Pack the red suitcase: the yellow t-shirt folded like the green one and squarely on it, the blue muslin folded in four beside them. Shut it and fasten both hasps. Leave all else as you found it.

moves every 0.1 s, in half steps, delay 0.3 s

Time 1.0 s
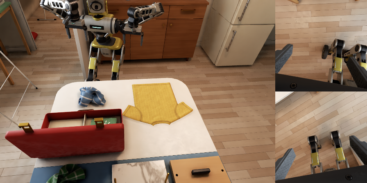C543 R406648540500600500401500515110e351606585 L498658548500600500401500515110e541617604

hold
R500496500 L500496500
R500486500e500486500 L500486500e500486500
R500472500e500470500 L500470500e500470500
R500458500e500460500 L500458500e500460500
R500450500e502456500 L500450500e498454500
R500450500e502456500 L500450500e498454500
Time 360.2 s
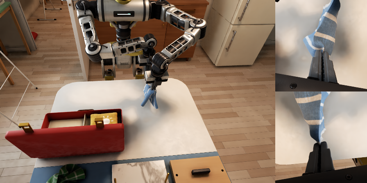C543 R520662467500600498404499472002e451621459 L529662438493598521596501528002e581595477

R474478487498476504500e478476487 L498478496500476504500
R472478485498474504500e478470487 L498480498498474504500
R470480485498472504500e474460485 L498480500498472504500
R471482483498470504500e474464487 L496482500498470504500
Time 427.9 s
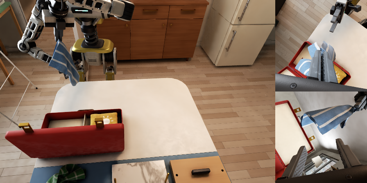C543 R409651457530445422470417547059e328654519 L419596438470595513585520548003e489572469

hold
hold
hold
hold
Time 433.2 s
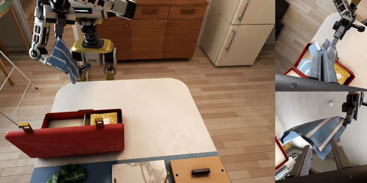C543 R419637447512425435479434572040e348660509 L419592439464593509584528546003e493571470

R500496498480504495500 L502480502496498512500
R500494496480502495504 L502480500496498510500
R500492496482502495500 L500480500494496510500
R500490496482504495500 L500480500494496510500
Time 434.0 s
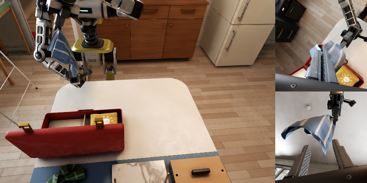C543 R419635446505409459479459589044e358658502 L420583439449586500576544548003e500571472

L500492500
L500498500500500502500
hold
L500500500
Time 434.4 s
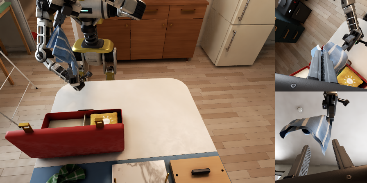C543 R419633445503406466479466592044e361657499 L420581439446584498574548548003e502572473

hold
hold
hold
hold
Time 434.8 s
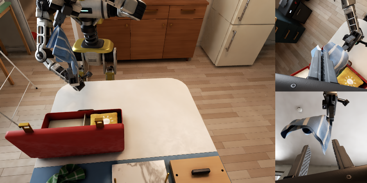C543 R419633445503406466479466592044e361657499 L420581439446584498573548548003e502572473

hold
hold
hold
hold
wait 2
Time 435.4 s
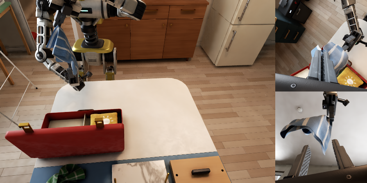C543 R419633445503406466479466592044e361657500 L420581439446584498573548548003e502572473

R492496494496502498500
R484490489494504498497
R482484487492506498500
R484482487492508498500
R490478488494506498497
R494474490496502498495
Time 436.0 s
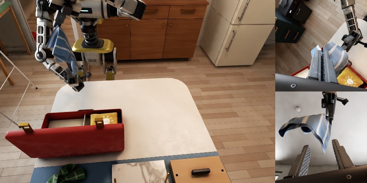C543 R417632444501405468481469593041e361656498 L420581439446584498573548548003e502572473

R496470492
R498470492
R500472494
R500474496
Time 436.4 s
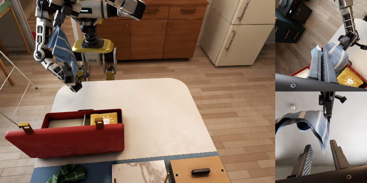C543 R415627441499404472483473595036e361654496 L420581439446584498573548548003e502572473

R500484498
R500496500500500502497
hold
R500500500500502500489
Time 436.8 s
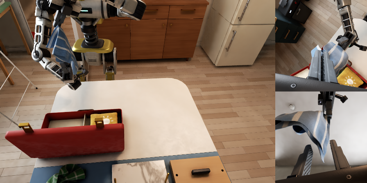C543 R415621440499404472483473595036e359653495 L420581439446584498573548548003e502572473

hold
hold
R500502500500500500489
hold
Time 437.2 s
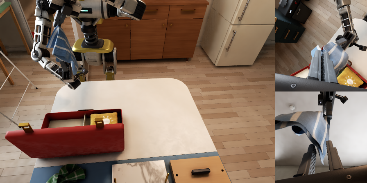C543 R415620440499404472484473595022e359653495 L420581439446584498573548548003e502572473

hold
R500500500500500500489
hold
hold
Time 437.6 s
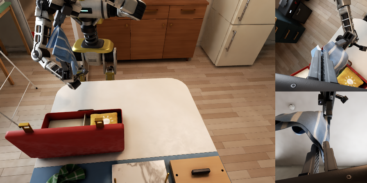C543 R415621440499404472484473595011e359653495 L420581439446584498573548548003e502572473

hold
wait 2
R502496498504502506500 L506500492500498500500
R504494496508504512500 L513500484502494500500
R504494496509506516500 L515502480504494502500
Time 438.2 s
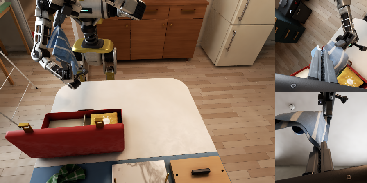C543 R415621440499404472484473595002e359653495 L420581439446584498573548548003e502572473

R506492496509508518500 L517502481504494502500
R506492494509508518500 L517502481504494502500
R506492494509508518500 L517502479504492502500e508496504
R506490494511508520500 L517504477504492500500
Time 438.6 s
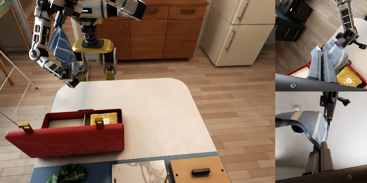C543 R416619439508406466492465593002e353653496 L423581435445584498571548552003e503573473

R506490494511508520500 L517502477504492500500
R506490494513510522500 L515504478504492502500
R506490492513510524500 L517506477504492502500
R506488492513510524500 L519506477504492502500
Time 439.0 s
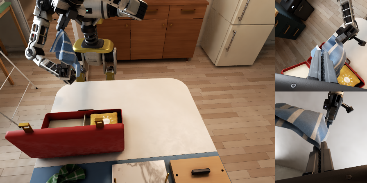C543 R417617438518411459502459591002e346652498 L426582431445583497568547557003e504572473

R506488492513510524500 L519508477506490502500
R508490492513510524500 L519508477506490502500
R508488492515512525500 L517508477504490502500
R508488492515512527500 L519506477504490502500
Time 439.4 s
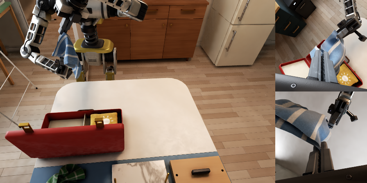C543 R419615436531421447519451585002e339651500 L430583425443582497563546563003e504574473

R508488492515512527500 L519504477506490502500
R506488490515512527500e486498510 L519504475506490502500
R508488490515512529500e490498508 L519506473506490502500
R508488492515512529500e494500506 L521506475506488502500
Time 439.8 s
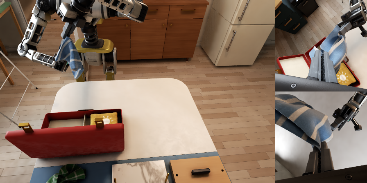C543 R421612434540435436536447577002e335650503 L434584420442581496557544570003e505575472

R508486492515512529500 L519506475506488502500
R508486492515512529500 L519506475506490502500
R508486490515512529500 L517506477506490502500
R508488490517512529500 L517508479504490502500
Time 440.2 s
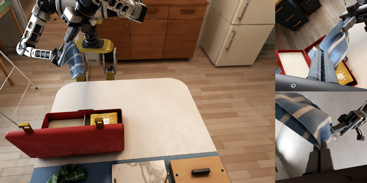C543 R422610433546450427551447568002e333650504 L438585415441581495551542575003e504575472

R508490490517512529500 L517508479504490502500
R508490490517512529500 L517508479506490502500
R508490492515512529500 L515510480506490502500
R510490492515512529500 L515510480506490502500
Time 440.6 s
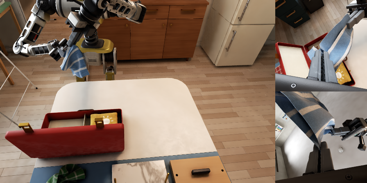C543 R424606431547468418567453557002e332642495 L442587410440580494544539580003e503576472

R510490492515512527500 L515510480506490502500
R508488492515510527500 L513510482506490502500
R506488492515510525500 L511510484504490502500
R506490494513510524500 L510510486504490502500
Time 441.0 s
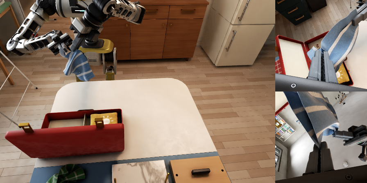C543 R426604429543490410582464544002e335633485 L446589405439579493537536586003e501576471

R508490494513510522500 L510510486504490502500
R508490492513510522500 L510510486504492502500
R506490492513510522500 L508510488504492502500
R506490494511510520500 L508510490506492502500
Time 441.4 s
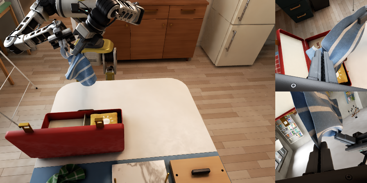C543 R428602428538505408590475535002e341625477 L448591402438578491530534589003e500577470

R506490496511508518500 L508508490504492502500
R504490496509508518500 L504508492504494502500
R504490494509508518500 L504508492504494500500
R504492494509506516500 L504508492504494500500
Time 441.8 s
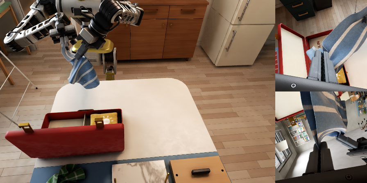C543 R429599426528521406596488526002e348617471 L450594400437577490524531592003e500578470

R504494496508506514500 L504508494502494500500
hold
R502498500502502502500
R500500500
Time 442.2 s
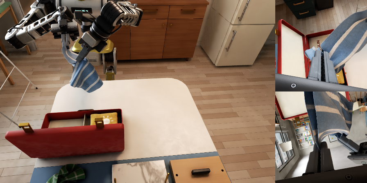C543 R430598425521529407598498521002e354611468 L451595398438577490520528594003e499579470

hold
hold
hold
hold
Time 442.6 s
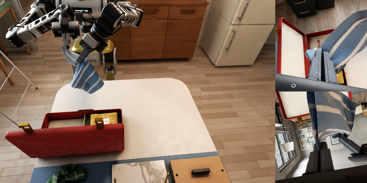C543 R430597425519531407598499520002e355610468 L451596398438577489519528594003e499579470

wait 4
L502496498502500502515
L506492500502500502528
L508492502500496504500
L514496502498492506505
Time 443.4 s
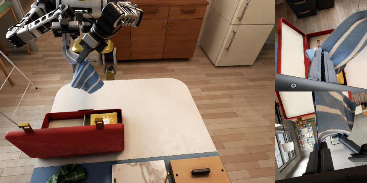C543 R430597425519531407598499520002e355610468 L451596398438577489519528594006e499579470

L528502505498488508500e559516520
L542504511498484510504e577518527
L557506518498480512500
L565508524498478514505
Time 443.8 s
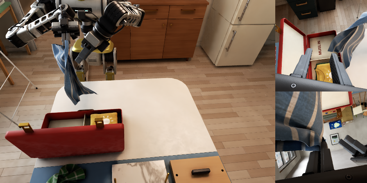C543 R430597425519531407598499520002e355610468 L453594398435575487514529595036e506580472

L571510526498478514500
L571512528496478514505
L559514528496476514500
L545518528498476514500
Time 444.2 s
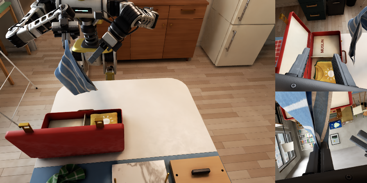C543 R430597425519531407598499520002e355610468 L466596403432568475496532595045e526587482

L531522525497476516500
L523530527495474516500
L517538529495474516500e546518572
L515546533495474516500e541512575
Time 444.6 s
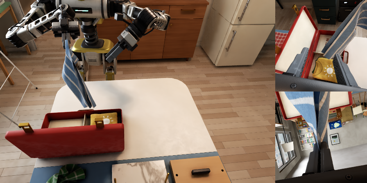C543 R430597425519531407598499520002e355610468 L479600409431559458473533591050e540594495

L513552534495474516500
L511556534495474516500
L507556534495474516500
L505556532495474516500
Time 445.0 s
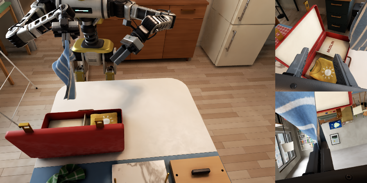C543 R430597425519531407598499520002e355610468 L482608415434550444454532583050e549598512

L501546528496476514500
L499536526498478512500
L497532522498480512500
L493528518498484510500
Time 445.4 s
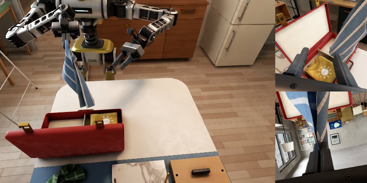C543 R430597425519531407598499520002e355610468 L484622423442539428433527569050e553598524

L491526516498486510500
L491524516498486508500
L489526516498484508500
L485528516498482510500e498532504
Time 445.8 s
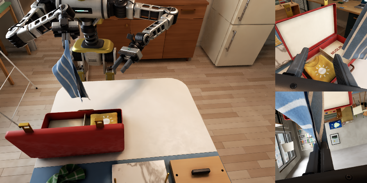C543 R430597425519531407598499520002e355610468 L482628428449534421423523559050e553599528

L481528517498482512500e496536500
L479532521498480514500
L473530523496478514500
L469524523496476514500
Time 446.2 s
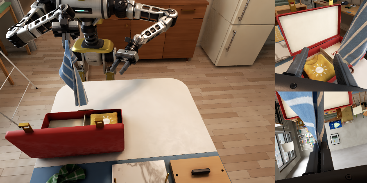C543 R430597425519531407598499520002e355610468 L480633431456530415416519551050e553605529

L467518523496476514500
L463512525496480512500
L457508525498482510500
L451506522498484508500
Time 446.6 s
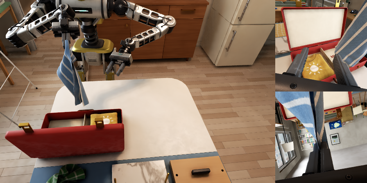C543 R430597425519531407598499520002e355610468 L473639436470522407406510533050e549617526

L447506520498484508500
L445504518498486508500
L445502518498488508500
L464500513498492504500
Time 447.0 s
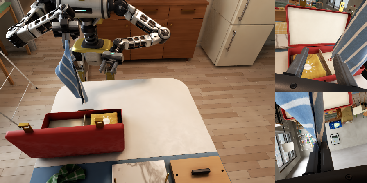C543 R430597425519531407598499520002e355610468 L462641441480519404402503520050e540635521

L486500506500496502500
hold
hold
hold
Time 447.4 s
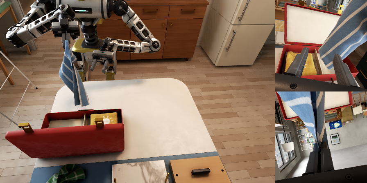C543 R430597425519531407598499520002e355610468 L455641444486517402401500514050e530646519

hold
hold
hold
hold
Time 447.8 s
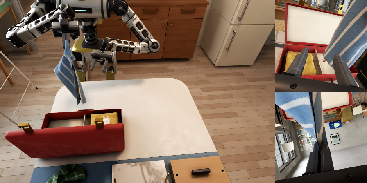C543 R430597425519531407598499520002e355610468 L455641444486517402401499514050e530646519

hold
hold
hold
hold
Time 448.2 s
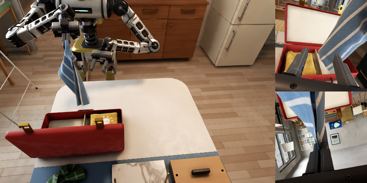C543 R430597425519531407598499520002e355610468 L455641444486517402401499514050e530645519

hold
hold
hold
hold
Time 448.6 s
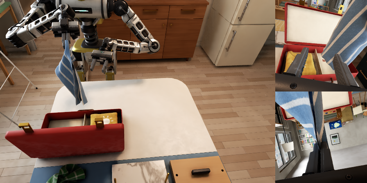C543 R430597425519531407598499520002e355610468 L455641444486517402401499514050e530645519

hold
hold
hold
hold
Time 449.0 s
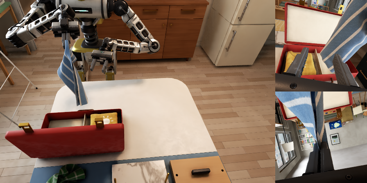C543 R430597425519531407598499520002e355610468 L455641444486517402401499514050e530645519

hold
hold
hold
hold
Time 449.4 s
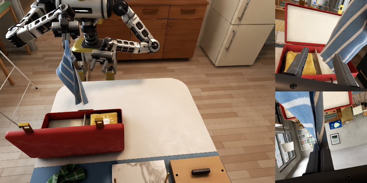C543 R430597425519531407598499520002e355610468 L455641444486517402401499514050e530645519

hold
hold
hold
hold
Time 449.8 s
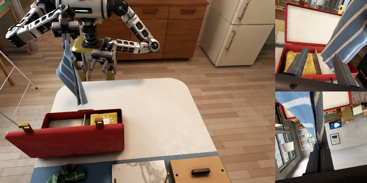C543 R430597425519531407598499520002e355610468 L455641444486517402401499514050e530645519

hold
hold
hold
hold
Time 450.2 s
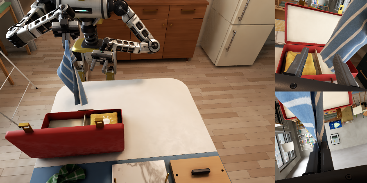C543 R430597425519531407598499520002e355610468 L455641444486517402401499514050e530645519

hold
hold
hold
hold
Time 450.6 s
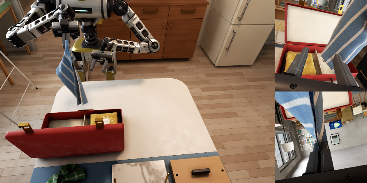C543 R430597425519531407598499520002e355610468 L455641444486517402401499514050e530645519

hold
hold
hold
hold
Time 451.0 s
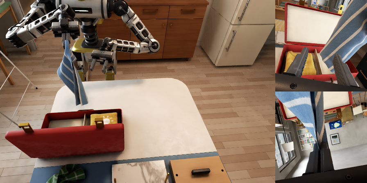C543 R430597425519531407598499520002e355610468 L455641444486517402401499514050e530645519

hold
hold
hold
hold
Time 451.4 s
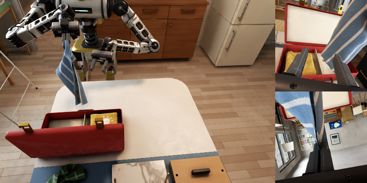C543 R430597425519531407598499520002e355610468 L455641444486517402401499514050e530645519

hold
hold
hold
hold
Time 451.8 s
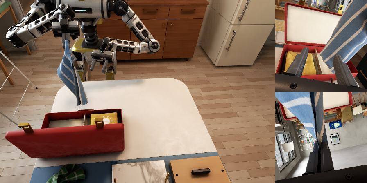C543 R430597425519531407598499520002e355610468 L455641444486517402401499514050e530645519

hold
hold
hold
hold
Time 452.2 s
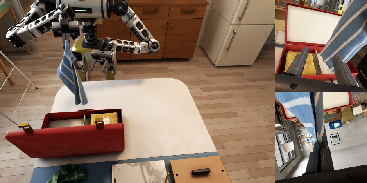C543 R430597425519531407598499520002e355610468 L455641444486517402401499514050e530645519

hold
hold
hold
hold
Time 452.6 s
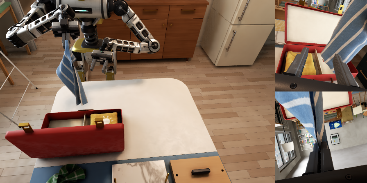C543 R430597425519531407598499520002e355610468 L455641444486517402401499514050e530645519

hold
hold
hold
hold
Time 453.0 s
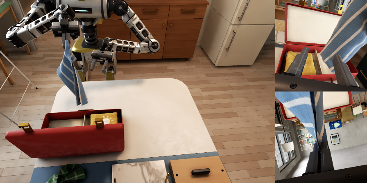C543 R430597425519531407598499520002e355610468 L455641444486517402401499514050e530645519

hold
hold
hold
hold
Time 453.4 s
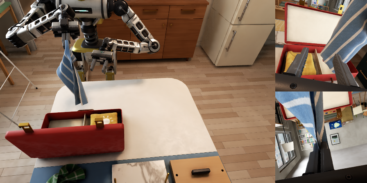C543 R430597425519531407598499520002e355610468 L455641444486517402401499514050e530645519

hold
hold
hold
hold
